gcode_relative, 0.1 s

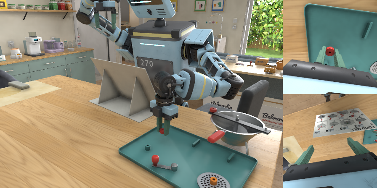R 333 -152 442, 0 0 -100, 0 100 0, 110. L 495 320 54, -1 0 -100, 21 98 0, 26. Base. Camera 1164 715 498, -75 -57 -35, -60 80 0

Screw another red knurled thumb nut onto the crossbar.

T2 G91 G1 X-6.8 Y16.1 Z11.2 A0.0 B-0.1 C7.1 S17.2
